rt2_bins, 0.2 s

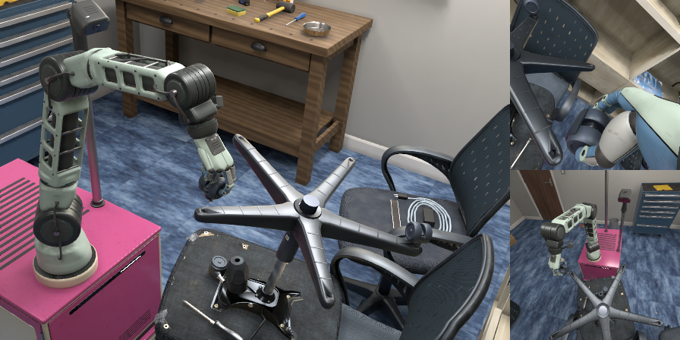R 807 -72 1177, -22 7 -97, 96 -17 -23, 45, tips 11 13 104, 20 70 105, 5 70 105, -9 36 47, -18 35 43. Camera 1364 -903 1864, -41 73 -55, 85 52 7

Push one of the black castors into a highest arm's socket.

0 120 132 117 127 127 128 161 128 128 128 128 128 128 128 128 128 128 128 128 128 128 128
